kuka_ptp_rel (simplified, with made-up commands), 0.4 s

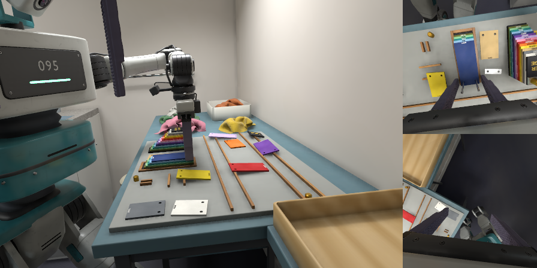R joints 135 42 -102 106 -53 99 -72, 370 -180 278, 0 0 -100, -71 -71 0, 128. L joints 103 63 -105 128 -87 85 -92, 350 252 49, -1 1 -100, -41 91 1, 68. Torso joints 283. Base. Camera 634 -414 294, -33 91 -26, 95 32 -7

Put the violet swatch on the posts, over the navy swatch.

L: PTP_REL {A1 2.60, A2 0.61, A3 2.78, A4 -2.91, A5 3.97, A6 3.59, A7 -3.74}
L: GRIP(107.9)
